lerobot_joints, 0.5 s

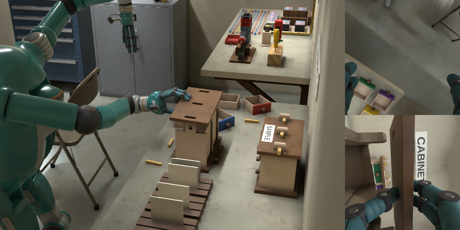R joints 85 8 -83 70 -23 -92 103, 640 69 198, 97 -17 17, -17 3 98, 6, tips 0 -11 144, 12 12 147, -12 11 146. L joints 109 108 -81 103 111 -103 -46, 352 465 284, 0 0 -100, -41 91 0, 126, tips 0 75 145, 12 -74 147, -12 -74 147. Torso joints 479. Base. Camera 763 -1442 885, -10 89 -44, 99 11 -2
{"right_j1.pos": 84.9, "right_j2.pos": 8.4, "right_j3.pos": -83.2, "right_j4.pos": 70.1, "right_j5.pos": -22.8, "right_j6.pos": -92.3, "right_j7.pos": 103.2, "right_grip.pos": 4, "right_thumb_x.pos": 0.0, "right_thumb_y.pos": -11.0, "right_thumb_z.pos": 143.9, "right_index_x.pos": 11.5, "right_index_y.pos": 12.0, "right_index_z.pos": 146.6, "right_middle_x.pos": -11.5, "right_middle_y.pos": 11.2, "right_middle_z.pos": 146.5, "left_j1.pos": 109.3, "left_j2.pos": 107.9, "left_j3.pos": -81.3, "left_j4.pos": 102.9, "left_j5.pos": 111.1, "left_j6.pos": -103.1, "left_j7.pos": -45.5, "left_grip.pos": 100, "left_thumb_x.pos": 0.0, "left_thumb_y.pos": 75.1, "left_thumb_z.pos": 145.4, "left_index_x.pos": 11.5, "left_index_y.pos": -74.0, "left_index_z.pos": 146.6, "left_middle_x.pos": -11.5, "left_middle_y.pos": -74.0, "left_middle_z.pos": 146.6, "t1.pos": 478.6, "forward.pos": 0.0, "left.pos": 0.0, "turn_left.pos": 0.0}

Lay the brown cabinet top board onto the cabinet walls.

{"right_j1.pos": 83.8, "right_j2.pos": 8.0, "right_j3.pos": -85.8, "right_j4.pos": 67.7, "right_j5.pos": -25.5, "right_j6.pos": -91.6, "right_j7.pos": 103.7, "right_grip.pos": 0, "right_thumb_x.pos": 0.0, "right_thumb_y.pos": 13.5, "right_thumb_z.pos": 130.4, "right_index_x.pos": 11.5, "right_index_y.pos": -11.9, "right_index_z.pos": 133.7, "right_middle_x.pos": -11.5, "right_middle_y.pos": -11.7, "right_middle_z.pos": 134.5, "left_j1.pos": 109.3, "left_j2.pos": 107.9, "left_j3.pos": -81.3, "left_j4.pos": 102.9, "left_j5.pos": 111.1, "left_j6.pos": -103.1, "left_j7.pos": -45.5, "left_grip.pos": 100, "left_thumb_x.pos": 0.0, "left_thumb_y.pos": 75.1, "left_thumb_z.pos": 145.4, "left_index_x.pos": 11.5, "left_index_y.pos": -74.0, "left_index_z.pos": 146.6, "left_middle_x.pos": -11.5, "left_middle_y.pos": -74.0, "left_middle_z.pos": 146.6, "t1.pos": 478.7, "forward.pos": 0.0, "left.pos": 0.0, "turn_left.pos": 0.0}
